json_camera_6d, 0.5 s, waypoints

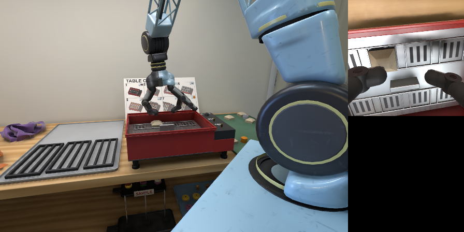R -38 -15 775, 12 94 32, 99 -14 4, 53, tips 0 -39 161, 30 120 160, 0 37 163, -30 123 159. Base. Camera 372, 0 -95 -30
{"arm": {"position": [-0.038, -0.015, 0.775], "rotation": [-0.084, -0.310, 0.947, 0.989, -0.139, 0.042], "gripper": 0.053, "thumb": [0.000, -0.039, 0.161], "index": [0.030, 0.120, 0.160], "middle": [0.000, 0.037, 0.163], "ring": [-0.030, 0.123, 0.159]}, "base": [0.000, 0.000, 0.000]}

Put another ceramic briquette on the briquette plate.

{"arm": {"position": [0.116, -0.043, 0.781], "rotation": [0.503, -0.257, 0.825, 0.861, 0.072, -0.503], "gripper": 0.053, "thumb": [0.000, -0.039, 0.161], "index": [0.030, 0.124, 0.157], "middle": [0.000, 0.036, 0.163], "ring": [-0.030, 0.125, 0.157]}, "base": [0.000, 0.000, 0.000]}
